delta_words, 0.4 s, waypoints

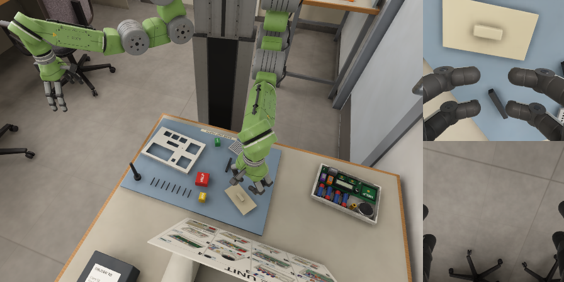R -541 633 699, 0 100 0, -8 0 -100, 126, tips 18 -74 147, 18 74 147, -18 74 147, -18 -74 147. L 120 720 378, 5 100 5, -69 0 72, 24, tips 18 20 131, 18 -20 131, -18 -20 130, -18 20 130. Base. Camera 1579, 0 80 60, 100 0 0

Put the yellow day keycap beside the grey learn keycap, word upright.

R right 0m500500500 L left 125 up 1 near 19 tipnear 3 ccw 29 tipleft 2 close 1t500499500i500500500m500500501r500500501 B500500500
